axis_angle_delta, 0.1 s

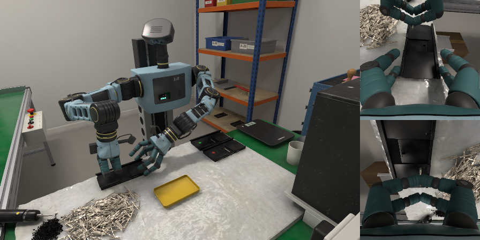R 485 -444 39, 0 -12 -99, 100 -1 0, 0, tips 19 -3 108, 19 5 108, -19 6 109, -19 -5 109. L 471 -333 30, -5 -87 -50, -100 2 6, 71, tips 19 44 131, 19 -43 131, -19 -46 131, -19 46 131. Camera 1089 -515 493, -78 46 -43, 52 85 -4

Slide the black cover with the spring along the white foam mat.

right position: -0.9 1.6 -1.4; rotation: 0.16 0.18 -0.97 0.6; thumb: 0.0 0.2 -0.1; index: 0.0 -0.3 -0.2; middle: 0.0 -0.4 -0.3; ring: 0.0 0.4 -0.3
left position: 0.1 0.0 -0.1; rotation: 0.08 0.25 -0.96 0.6; gripper: 3.2; thumb: 0.0 -1.0 -0.1; index: 0.0 1.5 -0.3; middle: 0.0 1.9 -0.2; ring: 0.0 -1.8 -0.2
